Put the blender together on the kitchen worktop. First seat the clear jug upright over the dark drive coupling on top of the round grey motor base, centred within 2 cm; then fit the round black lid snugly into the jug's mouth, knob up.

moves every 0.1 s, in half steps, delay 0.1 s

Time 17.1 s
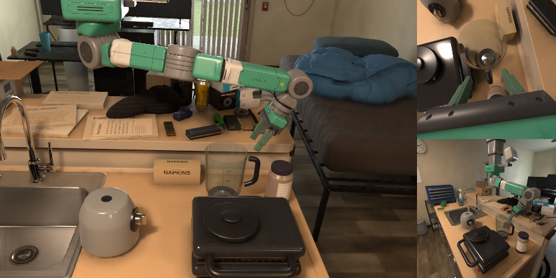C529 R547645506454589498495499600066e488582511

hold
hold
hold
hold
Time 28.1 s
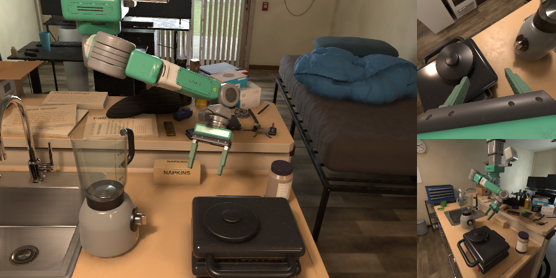C529 R509650470481578440404499529079e444569479

R570514414495462498500e506514499
R558510420497466499500e501514497
R543506436497472499500e496508497
R529504453497480499500
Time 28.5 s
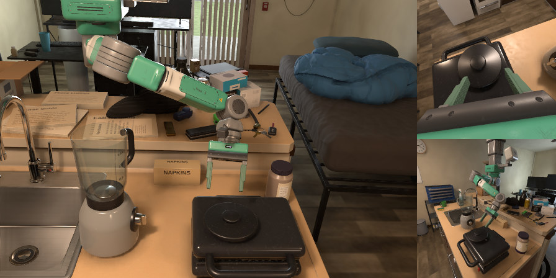C529 R524654452498576435400499503079e447573480

R517502470499486498500
R509500482499492498500
R503500492
hold
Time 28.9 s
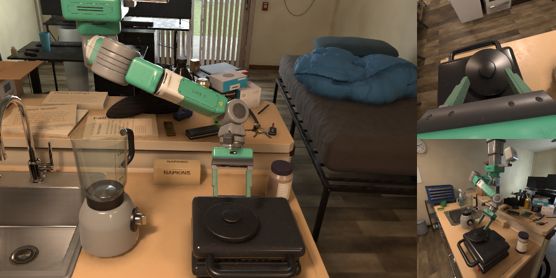C529 R526654448502576435400500496079e446573479

hold
hold
hold
R499510487500500500497
R500522476500500500493
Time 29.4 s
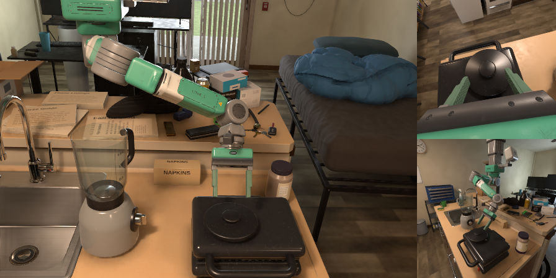C529 R526654448502576435400500496079e446573479

R499532470
R500532471
R499528474
R501522479500500500496
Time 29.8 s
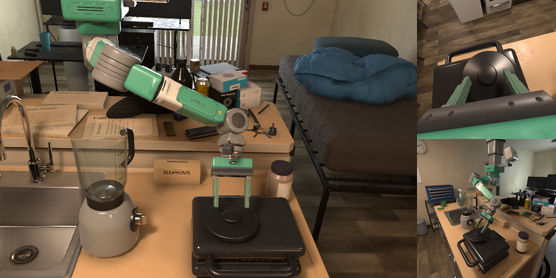C529 R526660442502576435400500496072e446578479

R501518484
R501514488
R499508494
hold
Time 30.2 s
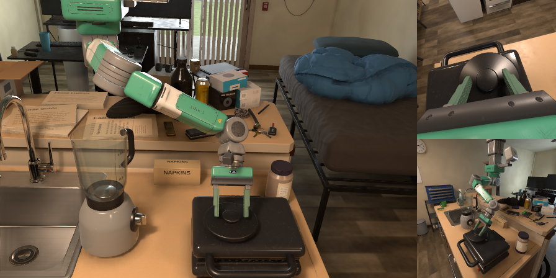C529 R526664439502576435400500496068e447581479

hold
R500500500500500500460
R500500500500500500460
R500500500500500500460
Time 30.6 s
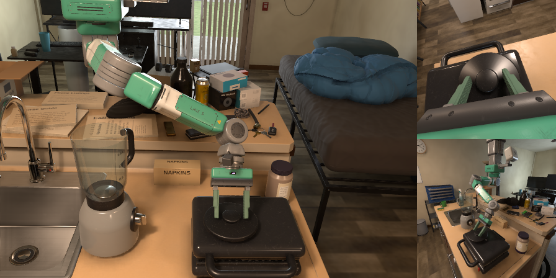C529 R526664438502576435400500496060e447582478

R500500500500500500490
R500500500500500500490
R500500500500500500490
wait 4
R501480502
R501458506
R503434521500502500500e495454504
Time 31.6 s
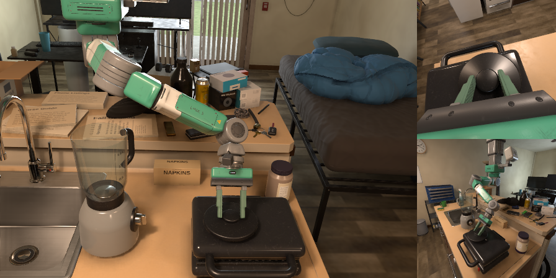C529 R526663439502576435400500496050e447581478

R505418540500504500500e500442509
R506412561500508500500e504440514
R502414576500510500500e508444516
R496418581500510500500e506446517
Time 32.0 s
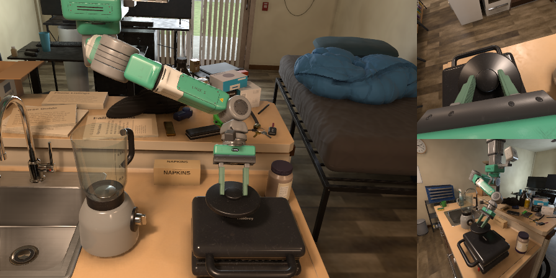C529 R527647446501576435400500499050e446570480

R488418578501510502500e496460511
R473416574501510502500e484470503
R458414566500510500500
R440418552500510500500
